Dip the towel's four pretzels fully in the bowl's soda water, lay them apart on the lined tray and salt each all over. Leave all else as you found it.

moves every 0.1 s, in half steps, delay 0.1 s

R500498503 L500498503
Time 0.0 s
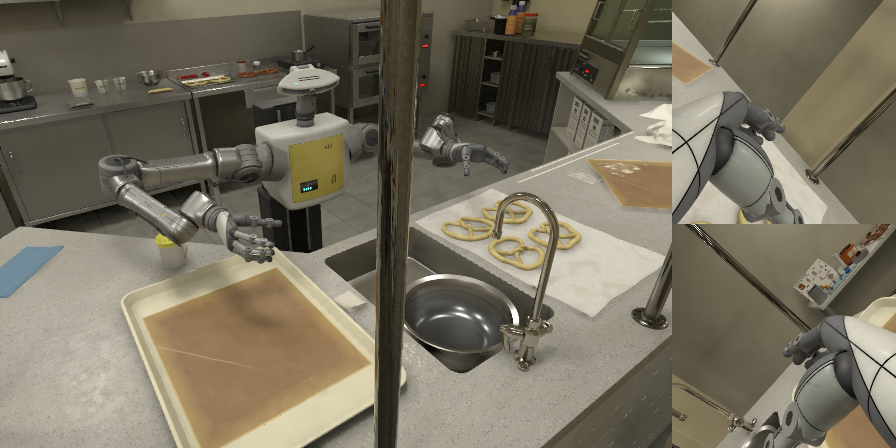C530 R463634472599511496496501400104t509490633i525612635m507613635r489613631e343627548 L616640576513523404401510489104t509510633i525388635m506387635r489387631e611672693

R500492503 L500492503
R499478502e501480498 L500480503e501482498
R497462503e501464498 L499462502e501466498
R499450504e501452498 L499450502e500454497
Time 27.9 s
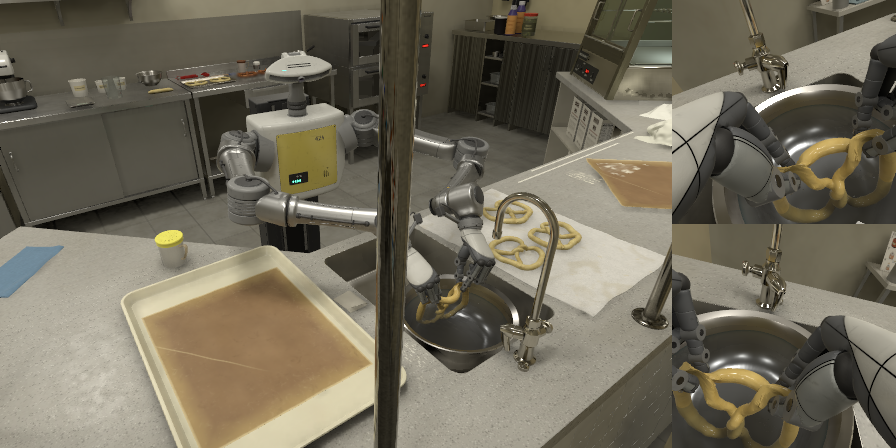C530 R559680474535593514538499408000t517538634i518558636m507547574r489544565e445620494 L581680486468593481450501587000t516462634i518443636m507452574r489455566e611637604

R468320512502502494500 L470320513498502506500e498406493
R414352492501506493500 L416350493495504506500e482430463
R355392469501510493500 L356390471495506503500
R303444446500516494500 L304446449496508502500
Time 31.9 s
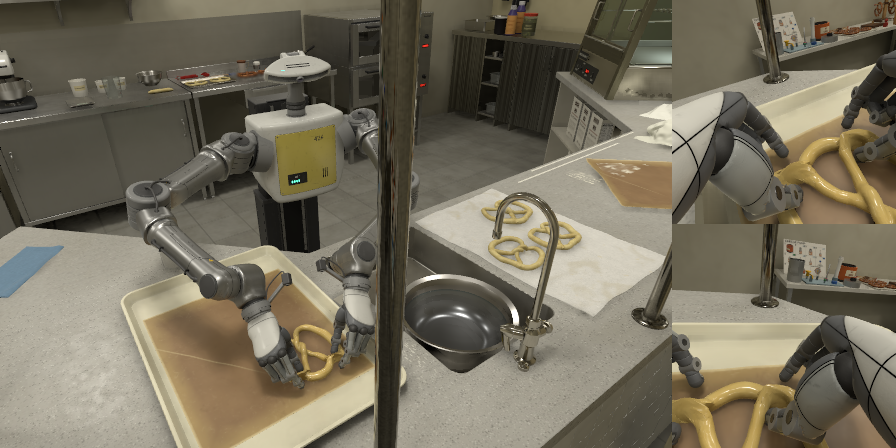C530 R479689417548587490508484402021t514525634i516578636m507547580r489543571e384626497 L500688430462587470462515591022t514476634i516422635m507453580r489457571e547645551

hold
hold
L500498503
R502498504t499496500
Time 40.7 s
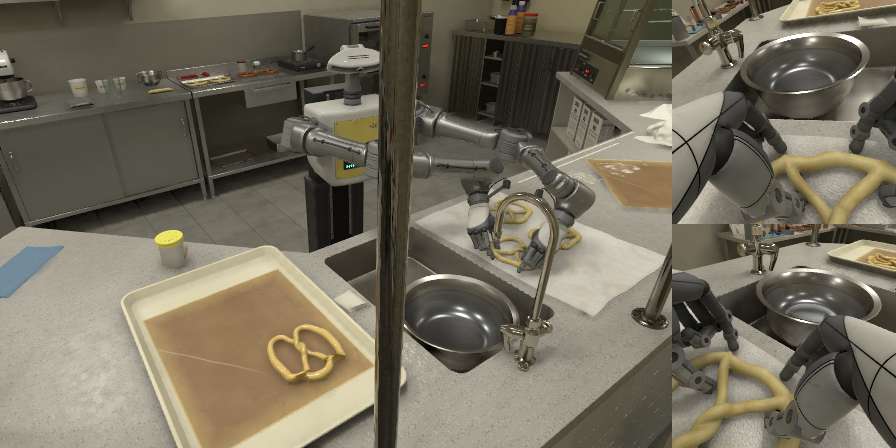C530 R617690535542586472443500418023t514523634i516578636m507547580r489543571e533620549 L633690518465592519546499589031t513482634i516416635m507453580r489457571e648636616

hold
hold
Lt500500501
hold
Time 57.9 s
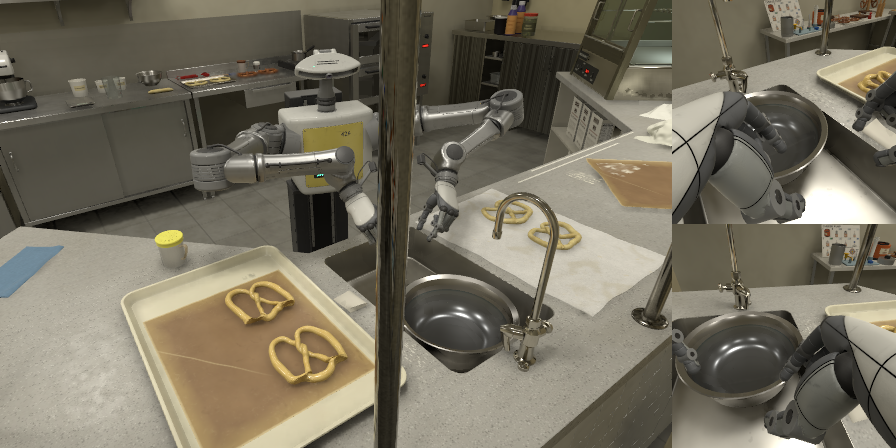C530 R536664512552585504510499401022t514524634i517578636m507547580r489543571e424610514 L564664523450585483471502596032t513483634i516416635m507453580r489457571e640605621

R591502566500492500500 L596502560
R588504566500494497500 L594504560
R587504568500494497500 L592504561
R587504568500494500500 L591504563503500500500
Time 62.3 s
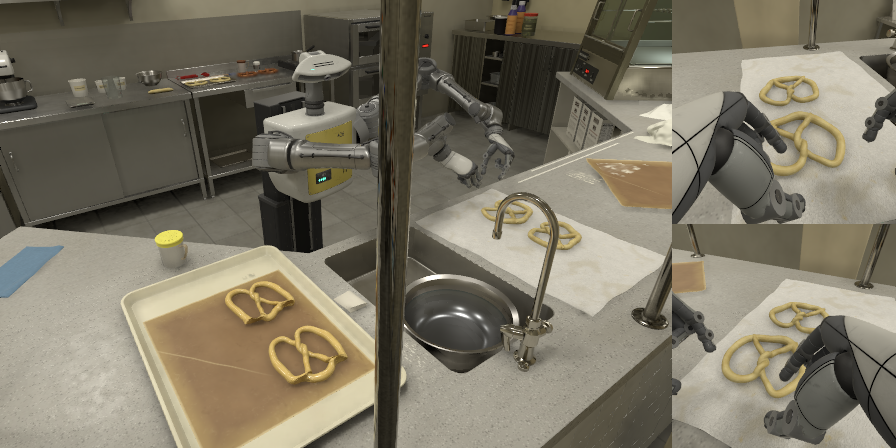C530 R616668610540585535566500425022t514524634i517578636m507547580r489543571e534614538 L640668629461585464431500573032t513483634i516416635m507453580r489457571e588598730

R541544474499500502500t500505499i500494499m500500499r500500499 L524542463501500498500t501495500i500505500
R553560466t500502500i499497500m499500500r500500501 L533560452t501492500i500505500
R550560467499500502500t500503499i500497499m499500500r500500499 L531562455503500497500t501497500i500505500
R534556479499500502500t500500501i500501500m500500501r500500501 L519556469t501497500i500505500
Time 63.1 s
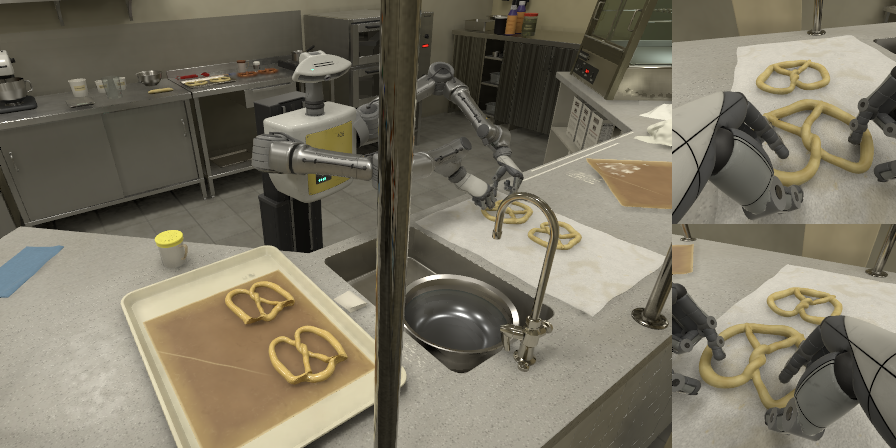C530 R628688603538586534566500425018t515527635i517575635m507547580r489543572e536627541 L648688619463586465431500573019t515474634i517425635m507453580r489457571e603601715

L497508500501500498500t500501500i499500500m499500500r501500500
Lt500500501m500500501r500500501
Rt500500499
L496496499
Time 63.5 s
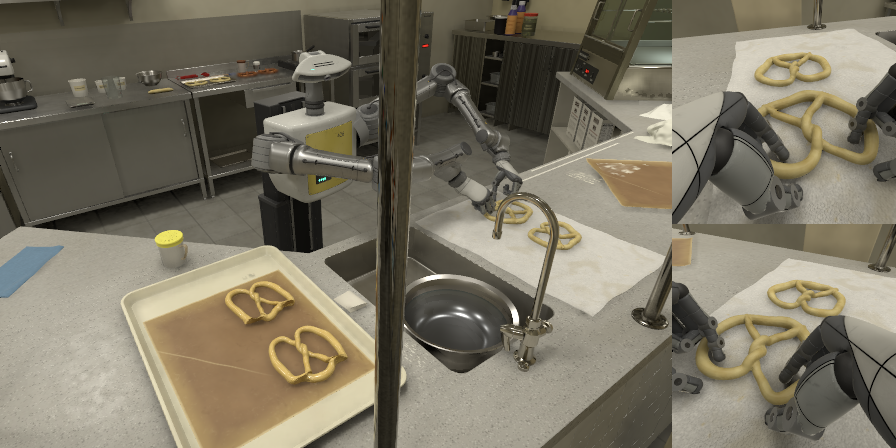C530 R628690603537587533566500425018t515527635i517575635m507547580r489543572e536628542 L648690619464587466431500573018t515474634i516426635m506453580r490457571e604601715

hold
Rt501504500i500497500 Lt501496500i500504500
Ri500495500 Lt501493500i500505500
Li500506500
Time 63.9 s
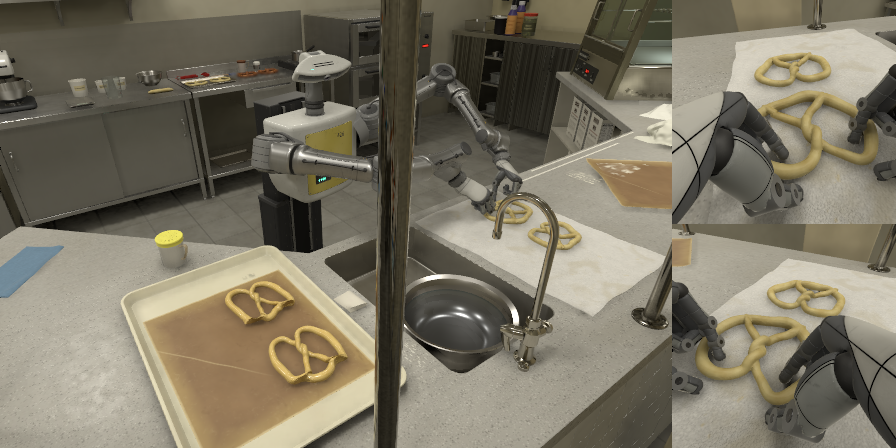C530 R628690603537587533566500425017t515528634i517575635m507547580r489543572e536628541 L648690619464587466431500573017t515473635i516426636m507453580r489457572e604601715

Rt501503500i500495500 Lt501495500i501506500
Rt501503500i500495500 Lt501495500i501506500
Ri500495500 Lt501495500i501506500
Rt500503500i500495500 Lt501495500i500506500
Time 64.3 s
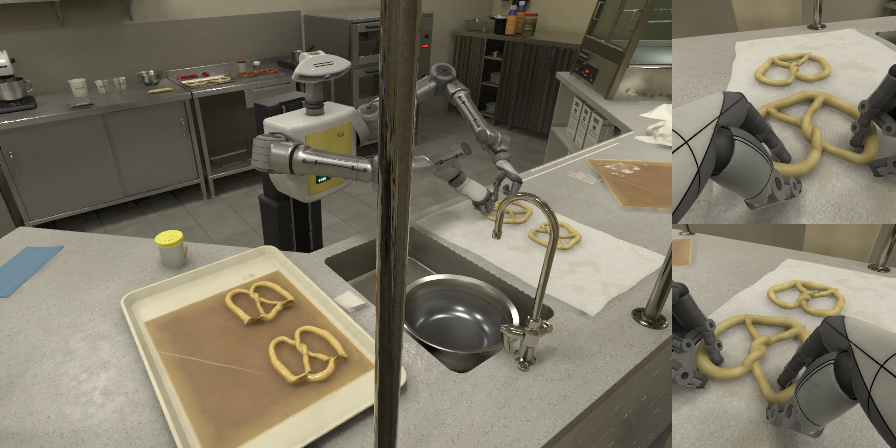C530 R628690603537587533566500425009t516532634i517568636m507547580r489543572e536627541 L648690619464587466431500573006t516465635i517433636m507453580r489457572e604601715

Rt500503500i500495500 Lt501494500i500506500
Rt500503500i500495500 Lt501494500i501507500
Rt501504500i501494500 Lt501493499i501508499
Ri501494500 Lt501492499i501509498
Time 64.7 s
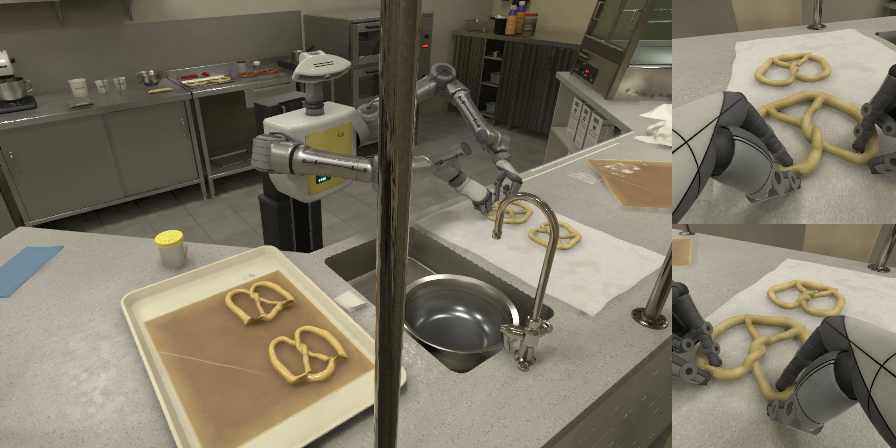C530 R628690603537587533566500425003t516535634i517563636m507547580r489543572e536627541 L648690619464587466431500573000t517461635i517438637m507453580r489457572e604601715

Rt501504500i501493499 Lt501493499i501505499
Rt501505500i501492498 Lt501492498i501509498m500500499r500500499
Rt501505500i501493498 Lt501492497i502510497m500500497r500500497
Rt501506500 Lt501492497i502511497m500500496
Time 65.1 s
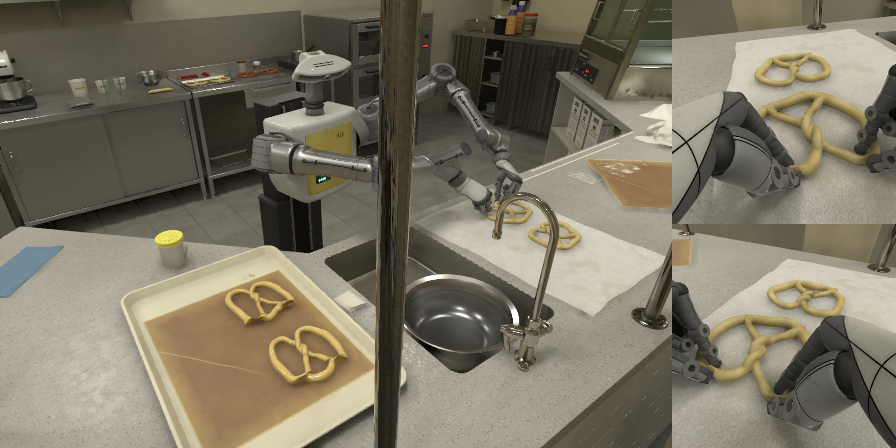C530 R628690603537587533566500425000t516537635i518558636m507547580r489543572e536627541 L648690619464587466431500573000t517459636i517439637m507453580r489457571e604601715

Rt501508500 Lr500500497
Rt501506498i500497499r500500499 Lt501492498m500500497r500499497
Rt501509497i501494498m500500497r500500497 Lt501492498
Ri501493498 Lt501492498m500500498r500499498
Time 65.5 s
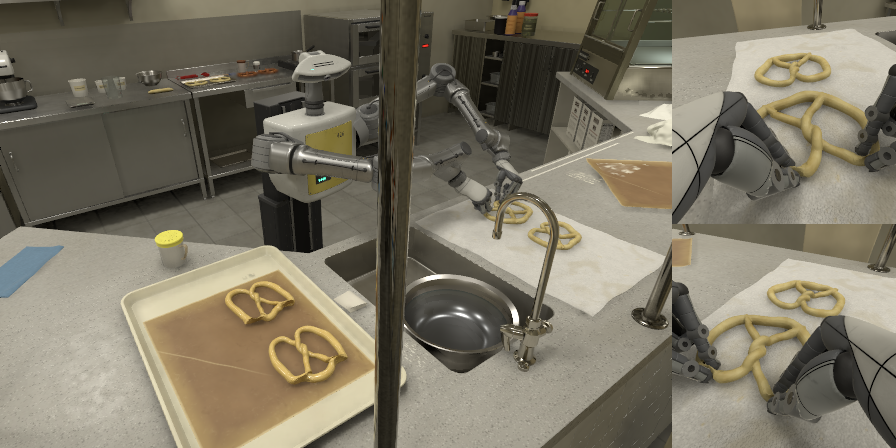C530 R628690603537587533566500425000t517539636i518557636m507547580r489543572e536627541 L648690619464587466431500573000t517459635i518442636m507453576r489456567e604601715

Rt501508498m500500496r500500497
Rm500500497r500500497
Rm500500497r500501497
Rt501508498i501493498
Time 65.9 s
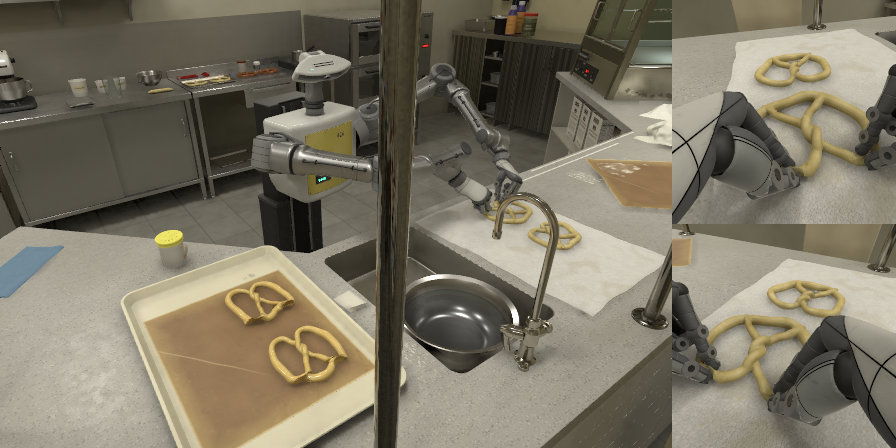C530 R628690603537587533566500425000t517540635i518556636m507547576r489543568e536627541 L648690619464587466431500573000t517459635i518442636m507453574r489455565e604601715

hold
Rm500500499
L494498498
hold
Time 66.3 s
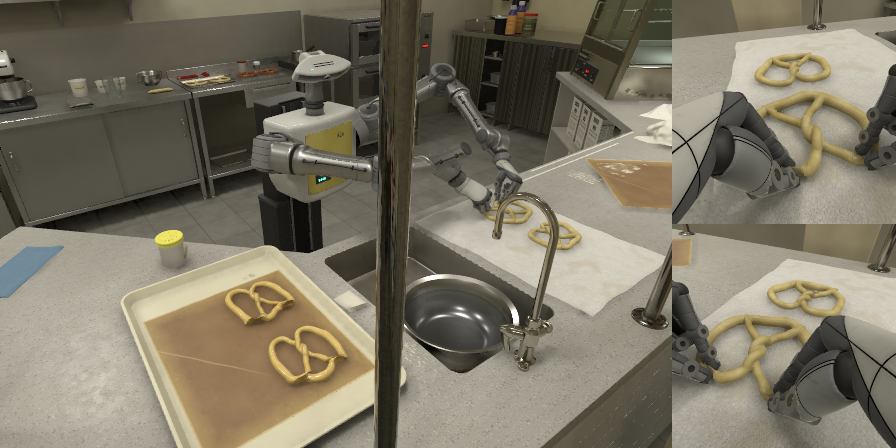C530 R628690603537587533566500425000t517540635i518557636m507547574r489544566e536627541 L648690619464587466431500573000t517459635i518442636m507453574r489455565e604601715

hold
hold
hold
R509452484498502499500 L509450481500502500500
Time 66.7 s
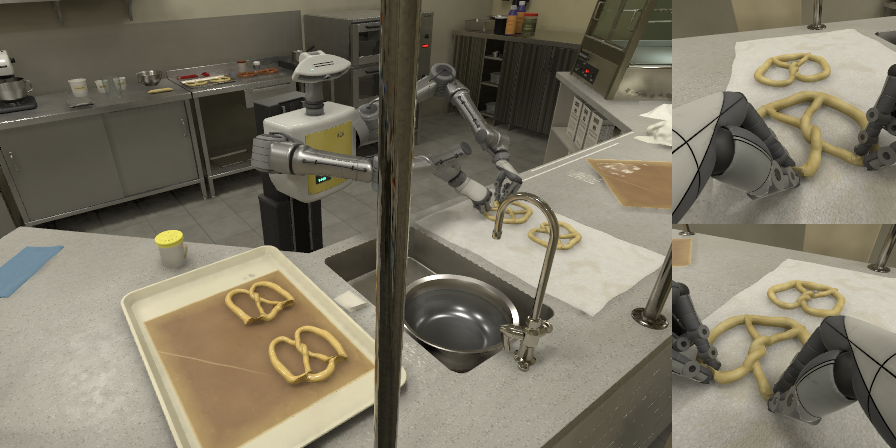C530 R628690603537587533566500425000t517540635i518557636m507547574r489544566e536627541 L648690618464587466431500573000t517459635i518442636m507453574r489455565e604601715

R520402467497504500500 L520400465501504498500
R516362451499506502500e490434481 L517360446
R500350442499508502500 L503348436503506497500
R472340423499510502500 L474338417503508497500
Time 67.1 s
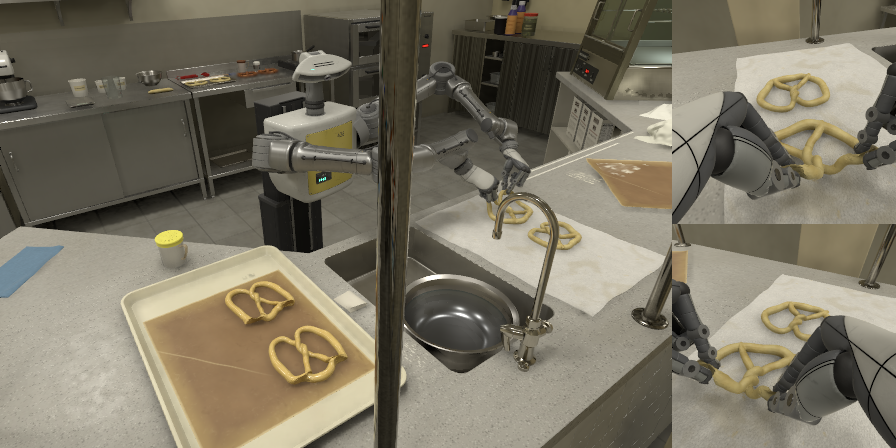C530 R632674597538587531564500423000t517540635i518557636m507547574r489544566e535618539 L651674612464587467433500574000t517459635i518443636m507453574r489455565e603599714

R444342403499510502500 L444342396503508497500e517466456
R411374370499512502500 L412374363501508496500e529462430
R388416342499512504500t501507498 L392416335501510496500e542462399
R375460320498512506500 L376460313501510498500e549466370
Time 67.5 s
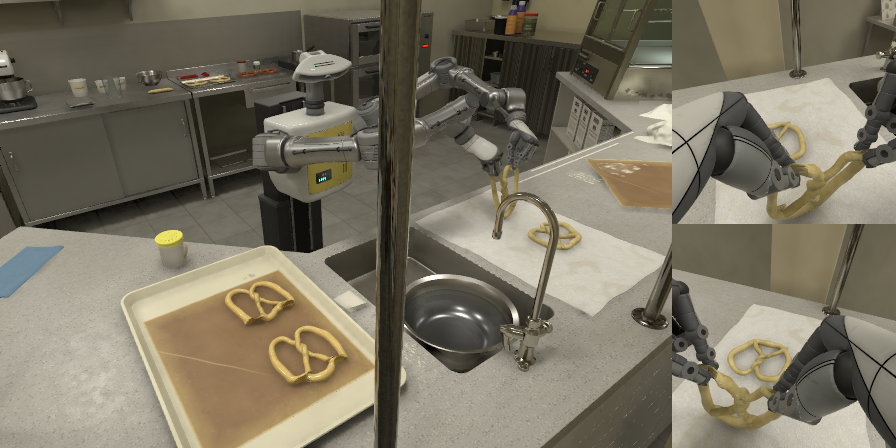C530 R622643578539588527558499419000t517541635i518557636m507547574r489544566e524601524 L642643592464589471437500577000t517459635i518443636m507453574r489455565e606592706

R370488314498512506500 L373486308501510498500e546468344
R367502311498512506500 L370498308500510497500e536474324
R366500312498514506500 L369500309500510497500e521480311
R365500314498514506500 L366498310500508497500e503486298
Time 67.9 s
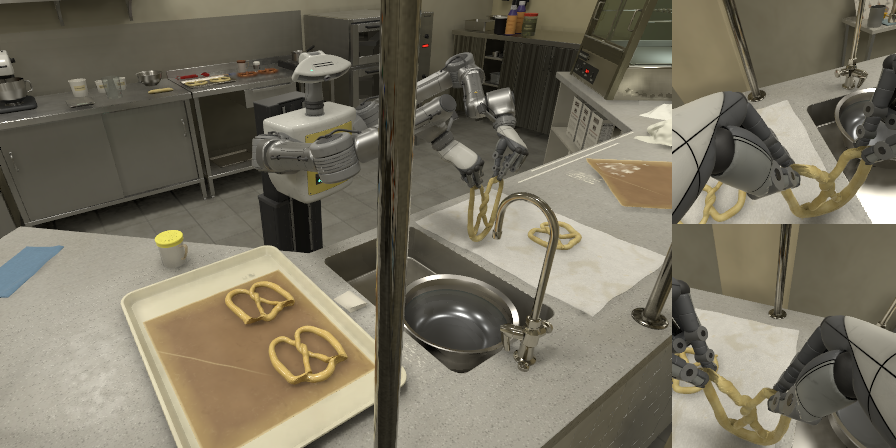C530 R597638540539589523551499414000t517541635i518557636m507547574r489544566e494599497 L617638553464590476443499582000t517459635i518443636m507453574r489455565e615585676

R365502314498512506500 L369500309500508497500e481492293
R368510314498512506500 L372508309498508496500e460502290
R374526322498512506500 L378526317498508496500e443520297
R407580363498510506500 L406582358500506494500e453554335
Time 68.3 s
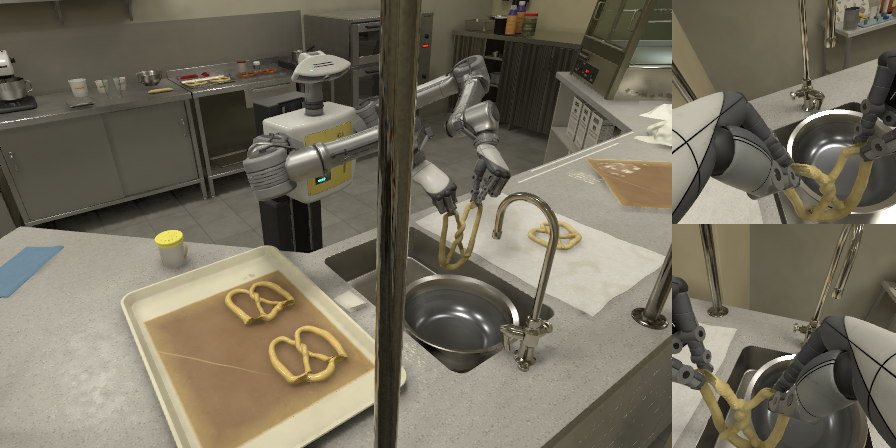C530 R566640496538591517542499409000t517541635i518557636m507547574r489544566e449603483 L587639508465591480449499586000t517459635i518443636m507453574r489455565e608583624

R447638412496506507500 L447640409500504494500e474590380
R487670457496504510500t501507498 L488674453501500496500e496612422
R508672478496502507500t501507498 L511678475501500496500e505624446
R518650479496500505500t501507498 L520654477e500614455
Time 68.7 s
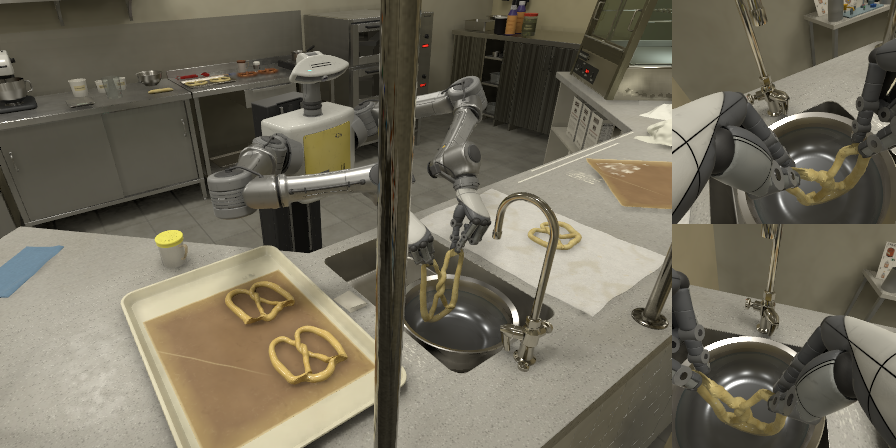C530 R556668478534593515538500408000t517541635i518557636m507547574r489544566e443616481 L577667490468593483451499587000t517459635i518443636m507453574r489455565e604601605

R521624470t501507498 L522630469e490604457
R523604462499502502500t501507498 L526610461500498497500e480592459
R525600458t501507498 L527604460e470586453
R530594460499500502500t501507498 L530600460
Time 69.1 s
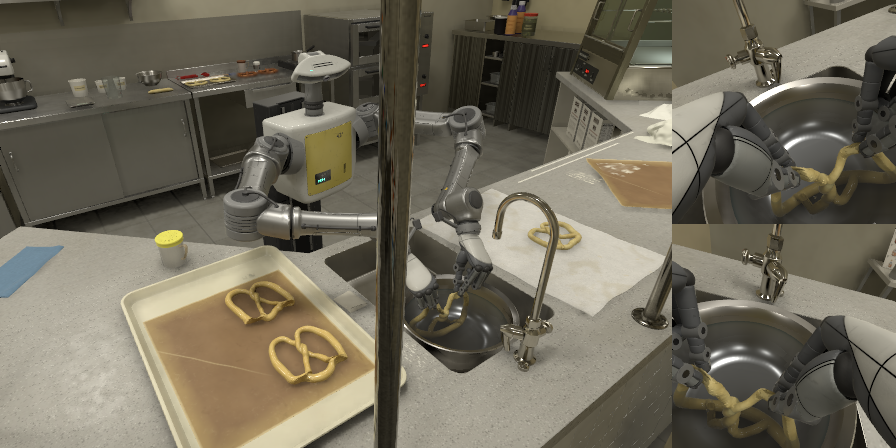C530 R559691472532594514538500408000t517541635i518557636m507547574r489544566e447626480 L580690483469594484451499587000t517459635i518443636m507453574r489455565e602615598

R527586465t501507498 L530592465498500499500
R517556480t501507498 L521560481
Rt501507498 L511524496
Rt501507498
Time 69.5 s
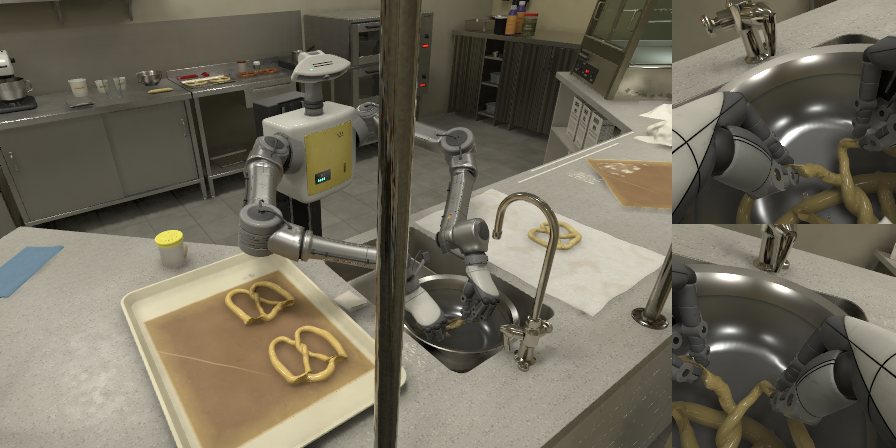C530 R564708463531594514538501408000t517541635i518557636m507547574r489544566e454635481 L585707475470594484452499587000t517459635i518443636m507453574r489455565e596629590

Rt501507498
Rt501507498
R503500503t501507498
R503500503t501507498 L502502504
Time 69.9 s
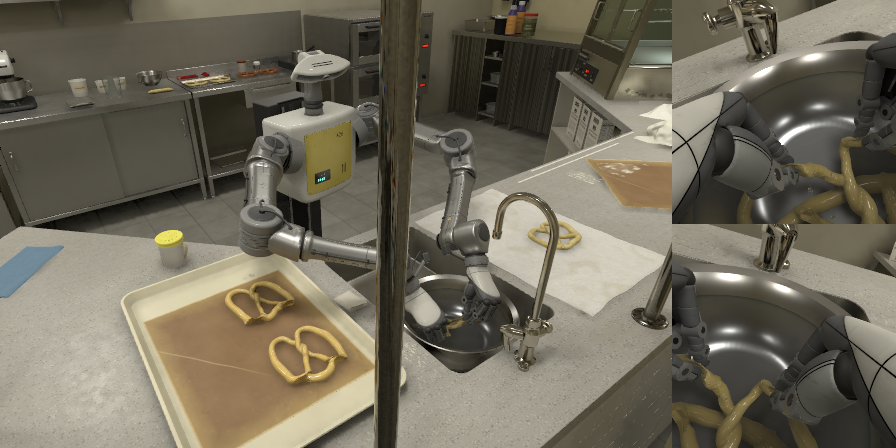C530 R564708464532594513538500408000t517541635i518557636m507547574r489544566e454635481 L585707476470594483451500587000t517459635i518443636m507453574r489455565e596629591

R505500504t501507498 L503502508
R506498505t501507498 L505502510
Rt501507498
R502498504t501507498
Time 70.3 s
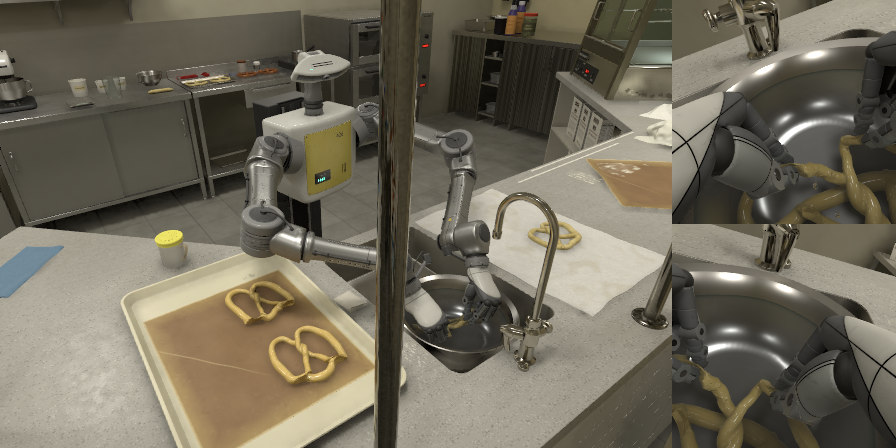C530 R565708464532594513538500408000t517541635i518557636m507547574r489544566e455636481 L586708476470594483451500587000t517459635i518443636m507453574r489455565e596630591

Rt501507498
Rt501507498
Rt501507498 L500498506
R505498507t501507498 L503498508500498500500 B500500499
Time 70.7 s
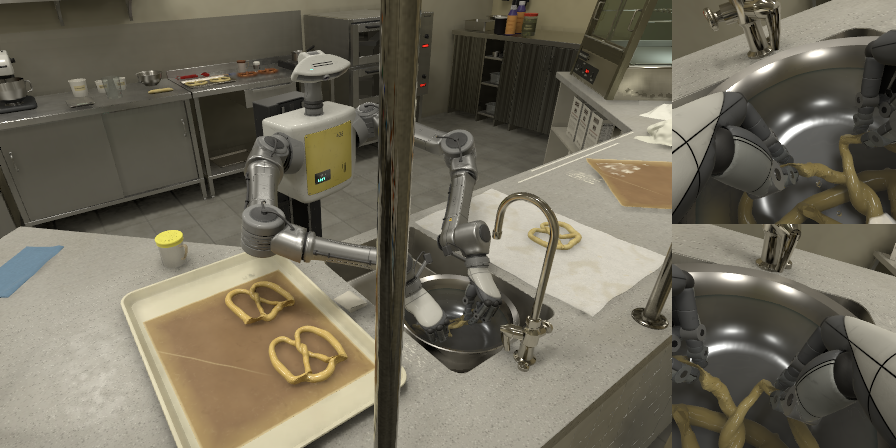C530 R565708464532594513538500408000t517541635i518557636m507547574r489544566e455636481 L586708476470594483451500587000t517459635i518443636m507453574r489455565e596630591

R509498508t501507498 L506498511 B500499497
R514498512500498500500t501507498 L512498513500498500500 B500499495
R517498514500496500500t501507498 L515498516500498500500 B500499493
R521498518t501507498 L519498521500496500500 B501498492
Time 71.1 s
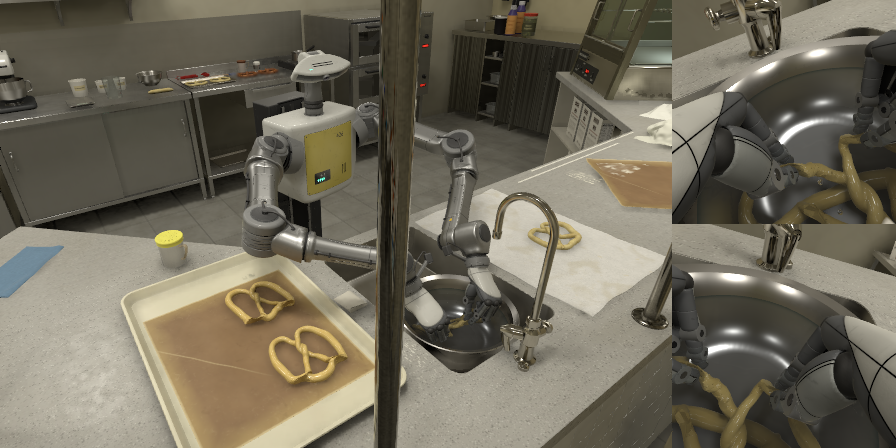C530 R565708464532594513538500408000t517541635i518557636m507547574r489544566e455636482 L587708476471594484451500587000t517459635i518443636m507453574r489455565e597630591

R527498521498496499500t501507498 L523498525500496500500e514498517 B501498490
R531498522498494499500t501507498 L529498528500496500500e517498517 B501497488
R534498524500494500500t501507498 L532498530500494500500e519496521 B500497486
R538496530500494500500t501507498 L535498536500494500500e523500528 B501497485
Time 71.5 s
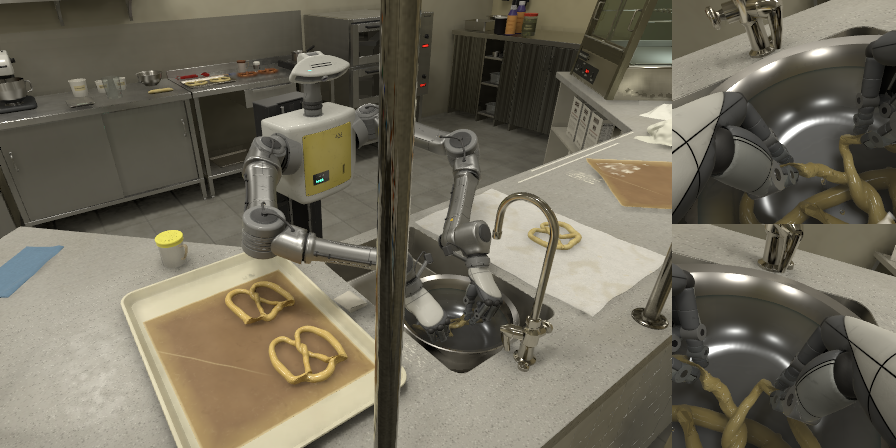C530 R566708464532594513539500408000t517541635i518557636m507547574r489544566e455637482 L587708476471594484451500587000t517459635i518443636m507453574r489455565e599629591

R542498531500494500500t501507498 L538498538500494500500e525502527 B501497484
R548498533500492500500t501507498 L543500542500492500500e526500531 B501496482
R551498536500492500500t501507498 L547500543500492500500 B501496481
R549498538498492499500t501507498 L546500545500492500500 B501496480
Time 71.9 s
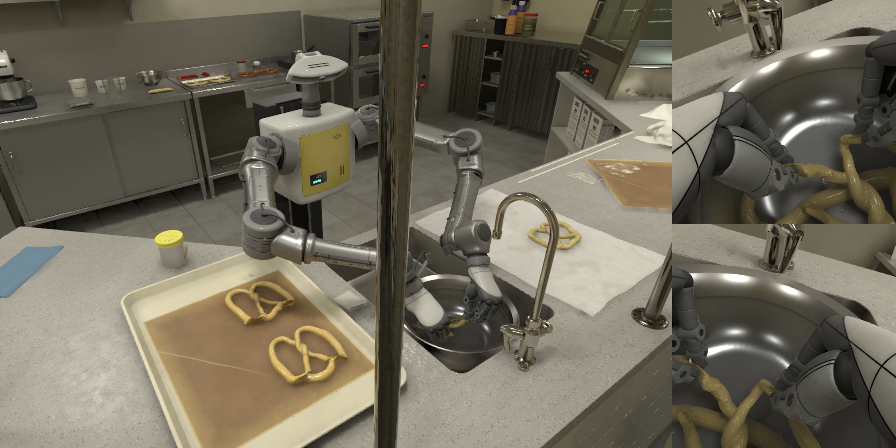C530 R566708464531594514539500408000t517541635i518557636m507547574r489544566e455638482 L587708477471594483450500587000t517459635i518443636m507453574r489455565e603629590

R554498542498492499500t501507498 L550498546499492502500 B501495479
R558496543500492500500t501507498 L552498550499492502500 B501495477
R558498543500490500500t501507498 L553498552500490500500e530494542 B501495476
R560498544500490500500t501507498 L556500551500490500500e528492541 B501495476
